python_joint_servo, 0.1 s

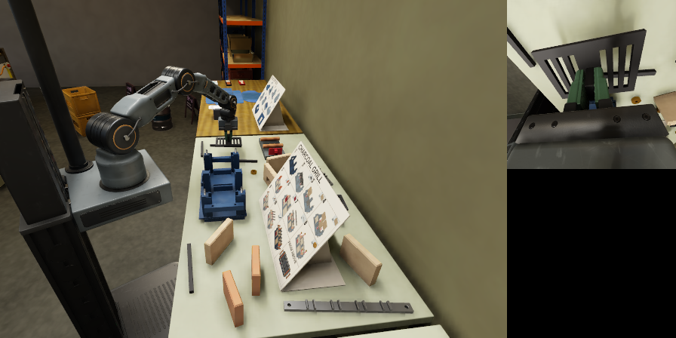R joints -25 64 59 0 57 -36, 604 250 106, 0 0 -100, 87 -49 -1, 12. Torso joints 579. Base. Camera -24 -881 682, 49 71 -51, 83 -56 2
arm.servo_j([-0.429, 1.119, 1.027, 0.007, 0.997, -0.635])
arm.gripper.move(0.012)
torso.move(0.579)
base.move(0.000, 0.000, 0.000)

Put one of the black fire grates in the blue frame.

arm.servo_j([-0.405, 0.955, 1.206, 0.007, 0.980, -0.514])
arm.gripper.move(0.000)
